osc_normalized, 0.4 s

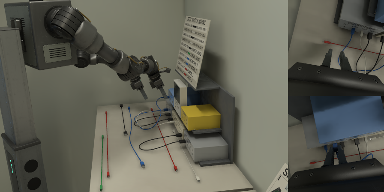R 689 -100 944, 35 -22 -91, -52 -85 0, 13. L 668 62 910, 36 -22 -91, -52 -85 0, 25. Base. Camera -460 -1422 1486, 58 76 -29, 79 -61 -5

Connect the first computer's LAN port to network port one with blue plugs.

[0.013, -0.002, 0.002, 0.000, 0.000, 0.000, 0.99, 0.000, 0.000, 0.000, 0.000, 0.000, 0.000, 0.55, 0.000, 0.000, 0.000]
